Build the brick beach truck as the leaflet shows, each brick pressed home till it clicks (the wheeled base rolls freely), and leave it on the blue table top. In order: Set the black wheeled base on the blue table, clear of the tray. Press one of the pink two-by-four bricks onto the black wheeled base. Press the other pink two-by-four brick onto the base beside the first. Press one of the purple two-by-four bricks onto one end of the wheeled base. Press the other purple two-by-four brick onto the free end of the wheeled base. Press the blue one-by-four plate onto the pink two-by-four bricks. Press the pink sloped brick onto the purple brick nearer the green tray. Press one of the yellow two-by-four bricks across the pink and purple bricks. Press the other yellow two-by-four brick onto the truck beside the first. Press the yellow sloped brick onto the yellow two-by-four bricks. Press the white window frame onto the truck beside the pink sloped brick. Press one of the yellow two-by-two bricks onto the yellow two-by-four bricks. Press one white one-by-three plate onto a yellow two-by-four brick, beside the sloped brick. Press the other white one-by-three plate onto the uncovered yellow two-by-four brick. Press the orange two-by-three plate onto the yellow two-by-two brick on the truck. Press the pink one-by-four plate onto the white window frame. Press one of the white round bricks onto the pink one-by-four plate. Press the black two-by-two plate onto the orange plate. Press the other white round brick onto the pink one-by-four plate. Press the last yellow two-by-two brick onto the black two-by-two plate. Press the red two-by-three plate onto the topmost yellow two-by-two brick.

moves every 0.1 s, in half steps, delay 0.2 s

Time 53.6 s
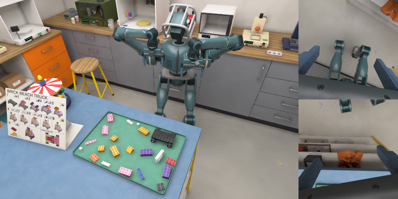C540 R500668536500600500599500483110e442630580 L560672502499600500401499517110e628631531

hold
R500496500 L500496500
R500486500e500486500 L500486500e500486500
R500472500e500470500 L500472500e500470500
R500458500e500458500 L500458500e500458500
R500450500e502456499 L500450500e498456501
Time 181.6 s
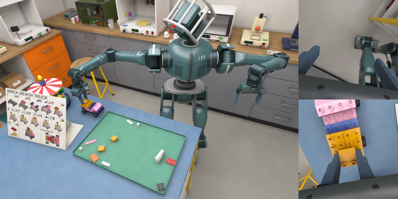C540 R383705490502600499459500409035e428654550 L635692460500600500400500506110e690652507

R500496500
R500478500
R505462496500500500537
R527458477
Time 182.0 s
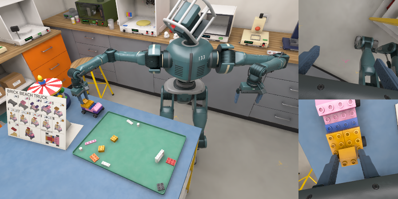C540 R383705490502600499459500409040e428654550 L635692460500600500400500506110e690652507

R552468455500502500500e497504491
R572484440e494506484
R581498434500504500500
R586506433500504500500
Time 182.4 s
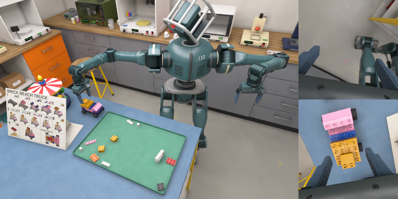C540 R390697484502600498458499409072e427653549 L635692460500600500400500506110e690652507

R587508431500504500500
R587508428500506500500
R586508430
R585508431498504499500
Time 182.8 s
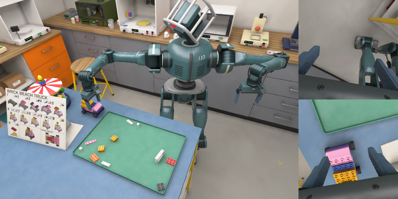C540 R409698470501600499456500410077e425652544 L635692460500600500400500506110e690652507

R586508433498506499500
R586506430
R587508431500504500500
R586508430500506500500
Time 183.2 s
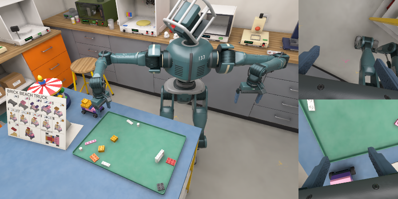C540 R426699455501600499452500412077e422649532 L635692460500600500400500506110e690652507

R586506430
R586506430498504499500
R587508431500504500500e516484405
R585508431500506500500e520482405
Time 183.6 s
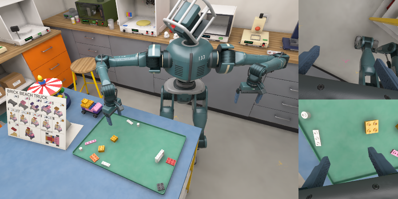C540 R445701440501600499449500414077e421647514 L635692460500600500400500506110e690652507

R584506429e528482405
R586506433500504500500e534488407
R585506432500504500500
R585508431500506500500
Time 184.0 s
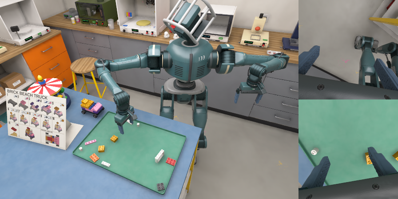C540 R465702424500600500446500416077e427643488 L635692460500600500400500506110e690653507

R585508432
R587506431497504501500
R587508431497504501500
R586508430499504502500
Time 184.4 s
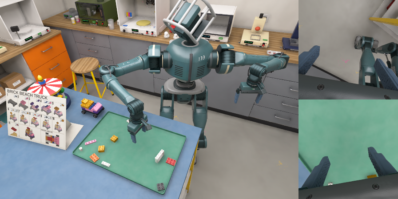C540 R481704411500600500444500417077e436643474 L635692460500600500400500506110e690653507

R582510432500504500500
R575520439
R558526452
R535520473
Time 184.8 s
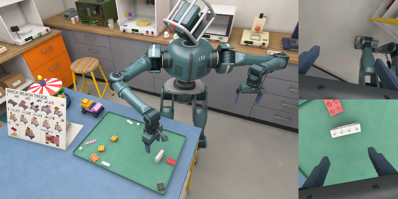C540 R499706397500600500441500419077e452644457 L635692460500600500400500506110e690653507

hold
hold
hold
R498514499
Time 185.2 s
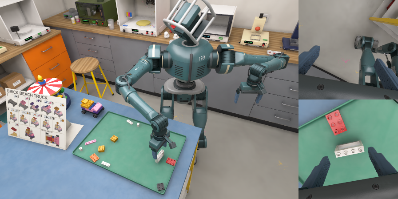C540 R505709392500600500441500419077e461646451 L635692460500600500400500507110e690653507

R498528499
R498538499
R499534497
R499524497
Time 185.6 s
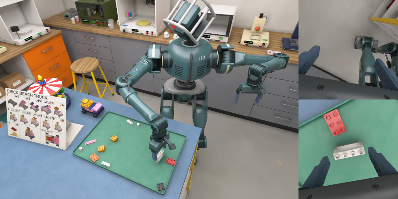C540 R505714392500600500441500419077e461648451 L635692460500600500400500506110e690653507

R498514499
hold
hold
R500500500498502499474
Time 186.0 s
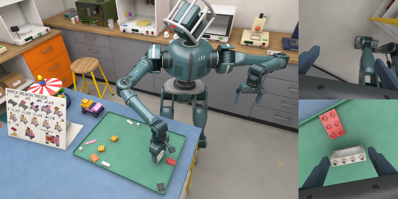C540 R505717391500600500441500419077e462650451 L635692460500600500400500506110e690653507

hold
R500500500500500500500
hold
hold
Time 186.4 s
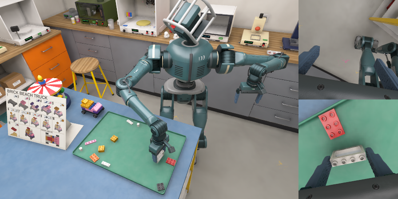C540 R505717391500600499440500420064e461650451 L635692460500600500400500506110e690653507

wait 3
R483484515
R463468533
R439466551e434472545
R425476565501496498500
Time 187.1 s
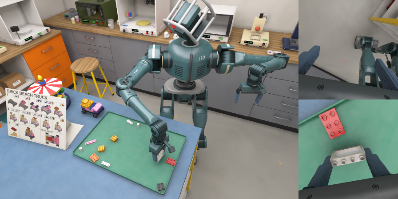C540 R504717392500600500441500420062e460650452 L635692460500600500400500506110e690653507

R419482571
R418484572500494500500
R418486572502494501500
R418486572502494501500
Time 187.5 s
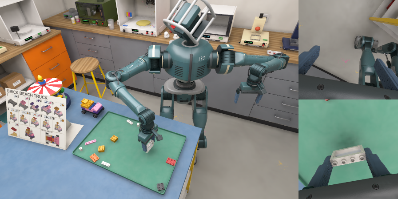C540 R487710407501600499442499418062e440645468 L635692460500600500400500506110e690653507

R419484571
R417484570500496500500
R416484571500494500500
R416486571500494500500
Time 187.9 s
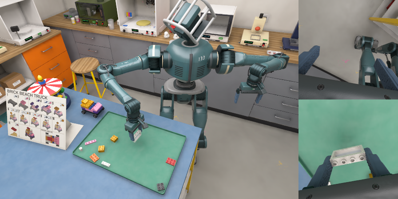C540 R472708420500600499445499416062e430645482 L635692460500600500400500506110e690653507

R418486572502494501500
R419486571502494501500
R419484571500494500500
R418484572500496500500
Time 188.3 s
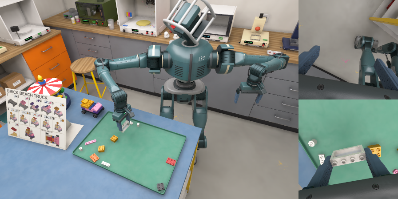C540 R454704435500600498449499414062e422647504 L635692460500600500400500506110e690653507

R415486573500496500500
R416486571500494500500
R419486571502494501500
R418484572502496501500
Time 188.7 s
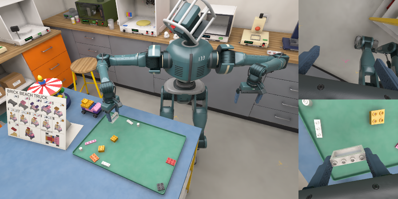C540 R437701451501600497452498412062e421649525 L635692460500600500400500506110e690653507

R416486571502496501500e518520563
R416486571500494500500e519520558
R419488571500494500500e519512551
R422490570e517510543
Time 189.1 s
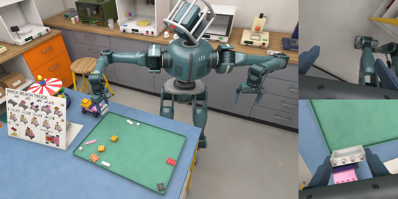C540 R417698468501600498456498410062e425653544 L635692460500600500400500506110e690652507

R432500558
R445512545502498501500
R471512526
hold
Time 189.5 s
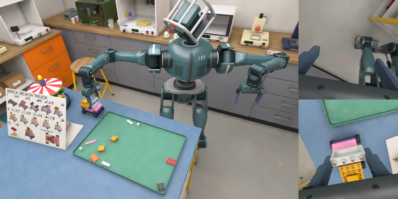C540 R403697480502600497458498409062e428655550 L635692460500600500400500507110e690652507

hold
R501500498
hold
hold
